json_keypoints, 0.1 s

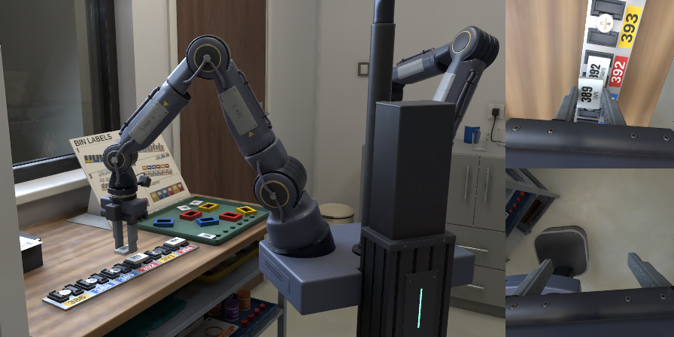R 337 -290 223, 0 0 -100, 0 -100 0, 110. L 185 556 61, 0 -1 -100, -77 -63 0, 33. Base. Camera -1039 677 523, 92 -34 -22, -34 -94 0
{"right": {"points": [337.2, -289.6, 343.2, 336.9, -224.5, 223.3, 336.9, -354.5, 223.1]}, "left": {"points": [184.9, 556.9, 181.5, 164.6, 539.5, 61.6, 205.4, 573.0, 61.4]}, "base": [0.0, 0.0, 0.000]}

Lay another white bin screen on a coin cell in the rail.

{"right": {"points": [337.2, -289.7, 343.1, 337.1, -224.7, 223.2, 337.1, -354.7, 223.1]}, "left": {"points": [158.8, 579.8, 172.8, 141.8, 567.2, 52.8, 176.1, 593.0, 52.9]}}
